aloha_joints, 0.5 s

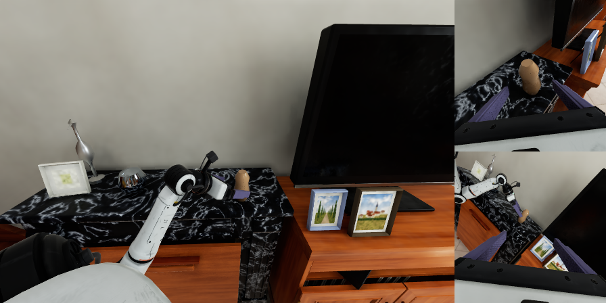R joints 19 30 9 141 -94 81 -38, 390 -96 233, 43 86 -29, 86 -28 43, 128. L joints 4 24 20 135 -150 87 3, 498 369 91, 82 1 -57, 1 -100 0, 118. Torso joints 379. Camera 137 63 470, 66 62 -43, 68 -73 0
[0.070, 0.411, 0.357, 2.348, -2.619, 1.517, 0.055, 0.92, 0.331, 0.521, 0.161, 2.457, -1.647, 1.420, -0.657, 1.00, 0.379]

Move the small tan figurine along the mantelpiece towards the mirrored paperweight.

[0.101, 0.420, 0.320, 2.325, -2.648, 1.535, 0.080, 0.90, 0.331, 0.521, 0.161, 2.456, -1.645, 1.420, -0.658, 1.00, 0.379]
